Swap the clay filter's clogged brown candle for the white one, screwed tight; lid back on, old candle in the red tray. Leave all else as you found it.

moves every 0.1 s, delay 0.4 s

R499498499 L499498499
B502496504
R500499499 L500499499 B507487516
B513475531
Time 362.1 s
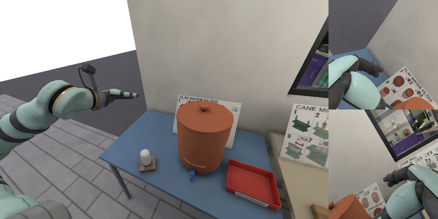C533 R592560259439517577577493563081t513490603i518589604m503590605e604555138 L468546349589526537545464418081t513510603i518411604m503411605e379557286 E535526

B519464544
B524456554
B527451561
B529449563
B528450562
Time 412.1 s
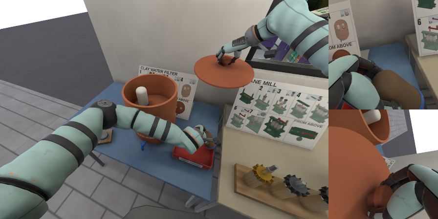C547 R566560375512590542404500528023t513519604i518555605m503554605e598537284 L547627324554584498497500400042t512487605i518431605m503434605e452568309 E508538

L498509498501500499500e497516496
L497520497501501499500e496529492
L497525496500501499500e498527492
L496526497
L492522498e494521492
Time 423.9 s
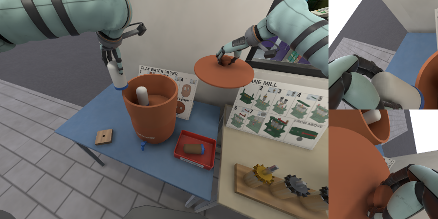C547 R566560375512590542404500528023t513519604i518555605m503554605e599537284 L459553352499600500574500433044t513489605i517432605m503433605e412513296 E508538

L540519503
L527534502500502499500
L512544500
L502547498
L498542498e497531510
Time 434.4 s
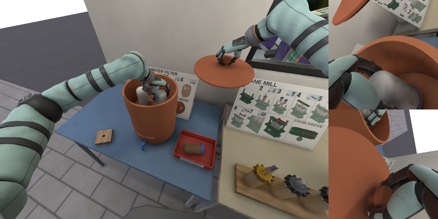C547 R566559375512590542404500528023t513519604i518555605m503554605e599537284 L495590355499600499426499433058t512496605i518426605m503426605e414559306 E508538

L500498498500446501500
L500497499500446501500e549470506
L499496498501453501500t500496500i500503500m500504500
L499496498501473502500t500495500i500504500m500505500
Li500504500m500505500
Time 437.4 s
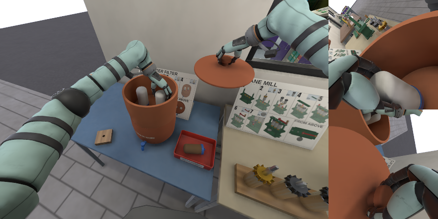C547 R566560375512590542404500528023t513519604i518555605m503554605e599537283 L495590355501600500414501552045t512489604i517431605m503432605e432559310 E508538

L498498496t499501500
Lt499501500i500498500m499498500
L498498496500489501500t499502500i500498500m500497500
L498498495500473500500t500503500i500497500m500496500
L496498496501463500500t500505500i500496500m500495500
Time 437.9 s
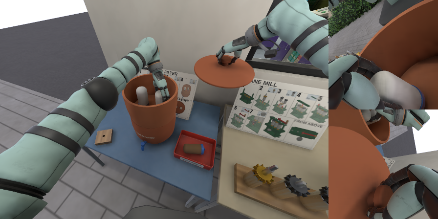C547 R566559375512590542404500528023t513519604i518555605m503554605e598537284 L495590356501600500446500584047t513491605i518430605m503432606e456550311 E508538

L496498497501456500500i500498500m500496500
L498498497500449499500t501502500i500499500m501498500
L498498497500446498500
L499498498501446499500t500499500
L499498498501446499500t500499500
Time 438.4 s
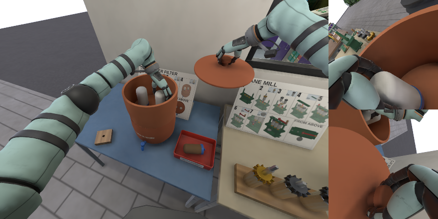C547 R566560375512590542404500528023t513519604i518555605m503554605e599537283 L495591355498600500416498554056t512495605i518426605m503427606e440556311 E508538

L499498498501446498500
L500498498501446499500
L500497498501446499500
L500497498501446499500
L500497498501446500500
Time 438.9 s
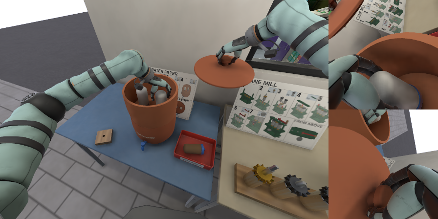C547 R566559375512590542404500528023t513519604i518555605m503554605e599537284 L495591355498600500410498457057t513496605i518426605m504426606e415559306 E508538

L500497499501446500500
L500498499501446500500
L499498498500446501500
L499497498500448502500t500499500i500502500m500502500
L500496498501464502500t500496500i500505500m500505500
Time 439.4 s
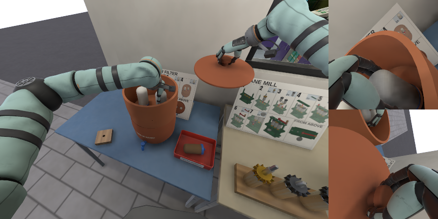C547 R566559375512590542404500528023t513519604i518555605m503554605e599537284 L495591355500600499481499402057t513496605i518426605m504426606e419548308 E508538

L500496498501486501500
L498497498t500496500i500505500m500505500
L497497497500501500500t500496500i500499500m500500499
L498498497500518500500t500496500i500499500
L500498498500540500500t500496500
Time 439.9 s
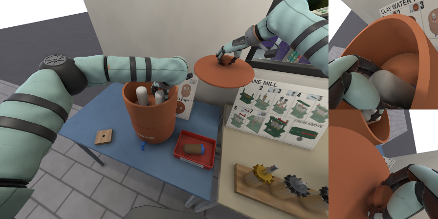C547 R566560375512590542404500528023t513519604i518555605m503554605e598537284 L495591355500600500568500427053t513494605i518429605m504429606e440536311 E508538

L499498498500551500500t500499500i500502500m500501500
L498499498500554500500t500494499i500506500m500504500
L498499498500555499500t500488499i500510500m500506500
L499499498500555499500t500486498i500511499m500507499
L499499498500554499500t500486498i500511499m500508499
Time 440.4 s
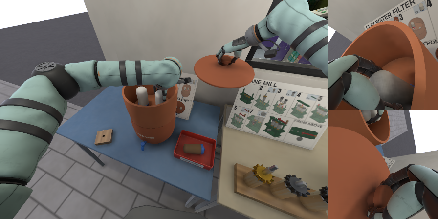C547 R566559375512590542404500528023t513519604i518555605m503554605e598537284 L495591355500600499534500406049t513489605i518428605m504429605e434540311 E508538

L499498498500554499500i500511499
L499498498500554499500t501486498
L499498498499554499500
L499499498499554499500
L500499498500554499500
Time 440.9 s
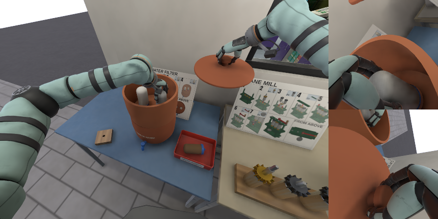C547 R566559375512590542404500528023t513519604i518555605m503554605e599537284 L495591355498600500436499423045t513488604i518430605m503430605e414553306 E508538

L500498498500554500500
L500498497500554500500
L500498497501548500500
L500498497501540501500
L500498497501535501500t501486498i499508499m501505499
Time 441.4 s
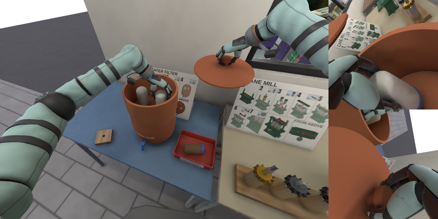C547 R566559375513590542404500528023t513519604i518555605m503554605e599537283 L495591355500600500401500516045t512488605i518431605m503431605e422560308 E508538

L500498496501524501500t500494500i500504500m500502500
L499498495501510502500t499500500i499500500m500499500
Lt498501500i500499500
L498498496500499501500t498501500i500498500m500497500
L498498496500487501500t498501500i500497500m500497500e482512502
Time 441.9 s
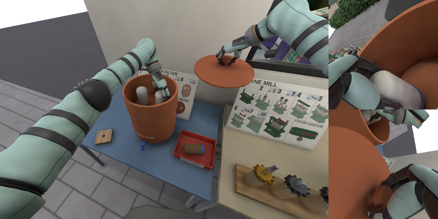C547 R566559375512590542404500528023t513519604i518555605m503554605e599537284 L495591356501600500442501582045t514489605i518431605m503432605e451552311 E508538

L498498495501472501500t499503500i500496500m500495500e453524504
Rt500521494m501494497 L496498496501463500500t500504500e447523500
L496498497500455499500
L498498498500449499500
L499498498501446500500t500501500
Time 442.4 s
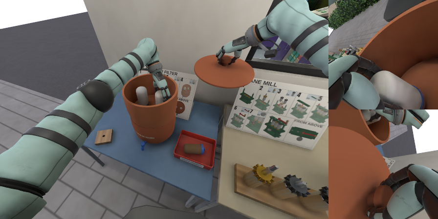C547 R566560375512590542404500528023t513519604i518555605m503554605e598537284 L495591356499600500435500576052t512493605i518429605m503429605e452553311 E508538

L499498498501445499500t500499500
L499498498501446499500t500499500
L499498498500446499500
L500498498501446499500e493489499
L500498498501446499500
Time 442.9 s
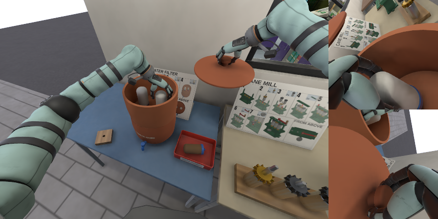C547 R566560375512590542404500528023t513520604i518555605m504554605e599537284 L495591356498600500400498495058t513496605i518426605m503426605e423563308 E508538

L500498498501446499500
Rt502521494m500495497 L500498498501446500500
L500497498501447501500
L500497498501447501500
L500497498501446501500e548469508
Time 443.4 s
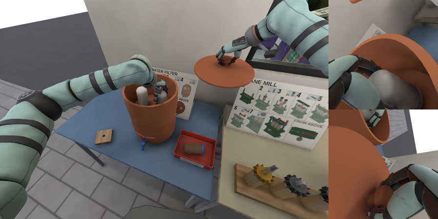C547 R566559375512590542404500528023t513520604i518555605m504554605e599537284 L495591355500600499454499411057t513496605i518426605m503426605e415557306 E508538

L499497499501448501500t500499500i500502500m500502500
L499496499501466501500t500496500i500505500m500505500
L499496498500488501500
Lt500496500i500505500m500505500
Lt500496500i500499500m500505500
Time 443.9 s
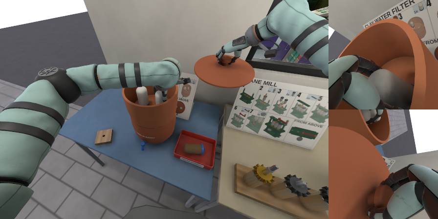C547 R566559375512590542404500528023t513520604i518555605m504555605e599537284 L495591355501600500552499415057t513496605i518426605m503426605e433544311 E508538

Lt500496500
Lt500501500m500501500
Lt500496500i500504500m500501500
Lt500490499i499509499m501504499
L499498498500510500500t501485498i499512499m501506499
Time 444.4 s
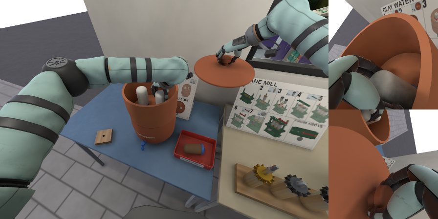C547 R566559375512590542404500528023t513520604i518555605m504555605e599537284 L495591355500600500568500427048t513491605i518429605m503432605e441538311 E508538

L499498498500532500500
L499498497500548500500t501485498i500511499m500507499
Rt503520495m500494498 L499498497500553499500m500508499
L499498498500554499500i500512499
L499498497500554500500
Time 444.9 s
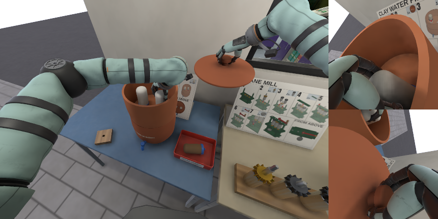C547 R566559375512590542404500528023t513520604i518555605m504555605e598537284 L495591355500600500558500418045t513489605i517430605m503432605e439539311 E508538

L500498497500554500500
L500498497500555499500
L499498497499555499500
L500499497499554499500
Rt500521494 L500499497499553499500
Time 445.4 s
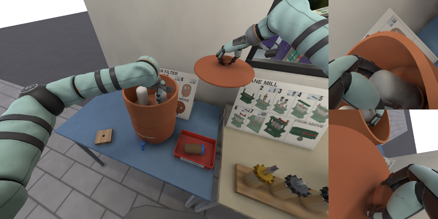C547 R566559375512590542404500528023t515519604i518555605m504554605e599537283 L495591355498600500461499408045t513488605i518430605m503432606e418553307 E508538

L500498497499554499500
L500498497499554499500
L500498497500554500500
L500498496501551500500
L499498496500543501500
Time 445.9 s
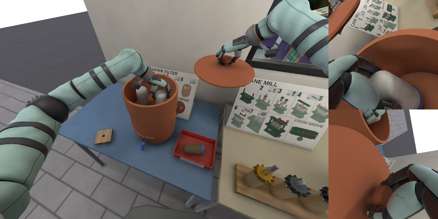C547 R566559375512590542404500528023t515519604i518555605m504554605e599537283 L495591355499600500401499486045t512488605i517430605m503432606e417561306 E508538

L499498496500537501500
L499498496501529501500t501491499i500506499m500504499
L498498496501515501500t500498500i500501500m500501500
Lt499501500i500499500m500499500
Lt498501500i500498500m500498500
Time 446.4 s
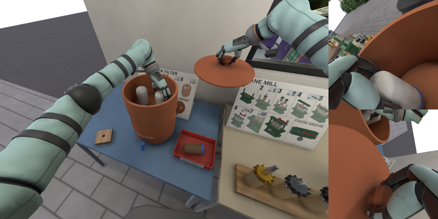C547 R566559375512590542404500528023t514519604i518555605m504554605e599537283 L495591355501600499430501571045t512490605i517432605m503433606e442556311 E508538

L497498496500493501500t499501500i500498500m500497500
L498498496500478501500t499502500i500497500m500497500
L498498496500467500500t500505500i500496500m500494500
L497498496501459500500i500497500
L497498497501451500500m501497500
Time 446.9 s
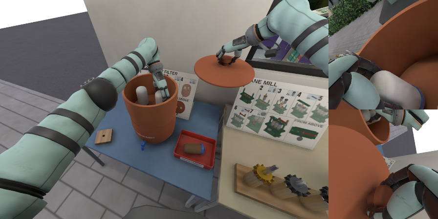C547 R566559375512590542404500528023t514519604i518555605m504554605e599537284 L495591356501600500446500584048t513492605i518430605m503432606e455551311 E508538

L498498498500447499500t501501500
L499498498500446498500t501499500
L499498498501445498500
L499498498501446499500t500499500
L500498498501446499500
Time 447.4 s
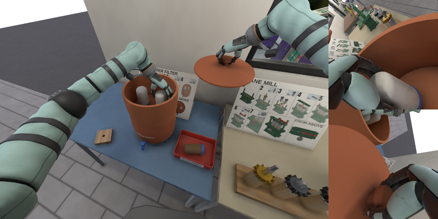C547 R566559375512590542404500528023t514519604i518555605m504554605e599537283 L495591355498600500403498523058t512496605i518426605m503426606e430560310 E508538

L500498498501446499500
L500498498501446499500
L500498498501446499500
L500497499501446500500
L500497499500446501500
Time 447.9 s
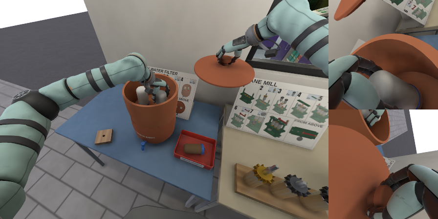C547 R566559375512590542404500528023t514519604i518555605m504554605e599537284 L495591355499600500431499428057t513496605i518426605m504426606e413556306 E508538

L500497498500446501500
L499497498501446501500
L499497498501458501500t500496500i500505500m500505500
Rt499521494 L499496498500480501500
L498497498500495501500t500496500m500505500
